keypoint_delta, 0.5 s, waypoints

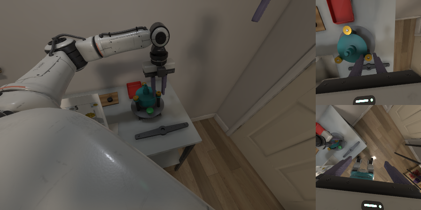R 237 28 206, 0 100 0, 82 0 -57, 128. L 4 363 412, 0 100 1, 96 0 29, 37. Base. Head 35 48. Camera 1363, 0 74 67, 100 0 0

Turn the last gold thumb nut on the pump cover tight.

R500500500 L500500500456500515543500485 B500500500 E500500
